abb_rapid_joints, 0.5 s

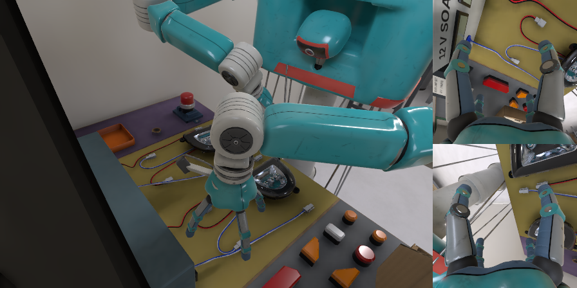R joints 75 31 -86 110 -72 75 -24, 230 -60 1029, -53 3 -84, 30 -93 -22, 126, tips 0 -73 123, 72 0 123, 0 72 123, -72 0 123. L joints 66 17 -59 64 -116 91 -60, 520 65 1001, 0 0 -100, -42 -91 0, 126, tips 0 73 123, 73 0 123, 0 -73 123, -73 0 123. Torso joints 610. Base. Camera 746 225 1403, -59 -51 -63, -67 74 3
T_ROB_R: MoveAbsJ [74.6,31.4,-86.3,110.0,-72.5,75.3,-24.3], vmax, fine, tool0;
T_ROB_R: g_MoveTo 126.1;
T_ROB_R: Set_thumb [0.0,-72.6,123.2];
T_ROB_R: Set_index [72.4,0.0,123.3];
T_ROB_R: Set_middle [0.0,72.4,123.3];
T_ROB_R: Set_ring [-72.4,0.0,123.3];
T_ROB_L: MoveAbsJ [66.3,16.6,-58.8,64.1,-115.8,90.6,-60.3], vmax, fine, tool0;
T_ROB_L: g_MoveTo 126.1;
T_ROB_L: Set_thumb [0.0,72.7,123.1];
T_ROB_L: Set_index [72.8,0.0,123.1];
T_ROB_L: Set_middle [0.0,-72.8,123.1];
T_ROB_L: Set_ring [-72.8,0.0,123.1];
Set_torso [609.6];
Set_base [0.0,0.0,0.0];

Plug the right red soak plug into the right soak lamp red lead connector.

T_ROB_R: MoveAbsJ [54.1,34.2,-64.8,111.1,-104.9,92.6,-37.2], vmax, fine, tool0;
T_ROB_R: Set_middle [0.0,72.3,123.3];
